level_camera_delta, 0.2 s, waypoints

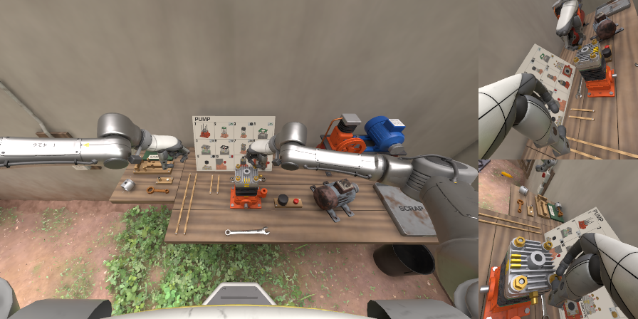R 70 562 456, 0 100 1, -82 0 58, 0, tips 18 39 122, 19 65 123, 7 47 69, -11 45 61. L -234 503 416, 0 100 0, -79 0 -61, 13, tips 16 -30 122, 18 -72 123, 7 -47 80, -11 -43 71. Base. Head 0 49. Camera 781, 0 75 66, 100 0 0

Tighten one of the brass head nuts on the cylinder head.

R498503499499504500500t504535479i508466475m500501499r500501499 L500500500500500500501t500501500i500500500m499500500r500500500 B500500500
